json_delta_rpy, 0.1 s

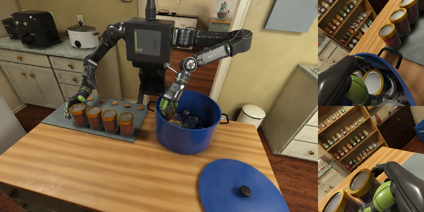R 524 -243 76, 69 66 -30, 69 -72 -1, 82, tips 15 -2 124, 23 95 125, 6 95 125, -10 41 66, -22 39 59. L 452 195 132, 0 1 -100, -89 45 0, 63, tips 16 -8 124, 25 -86 125, 7 -87 125, -10 -43 56, -22 -42 51. Base. Camera 1049 237 596, -79 -12 -60, -18 98 5

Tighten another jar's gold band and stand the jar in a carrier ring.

{"right": {"rotation": {"roll": 0.0, "pitch": -0.1, "yaw": -0.6}, "grip": 0.63, "thumb": {"thumb_x": 0.1, "thumb_y": 3.9, "thumb_z": 0.3}, "index": {"index_x": -0.1, "index_y": -4.5, "index_z": 0.2}, "middle": {"middle_x": 0.0, "middle_y": -3.8, "middle_z": 0.1}}, "left": {"position": {"x": 0.3, "y": 0.0, "z": -4.6}, "grip": 0.50}}
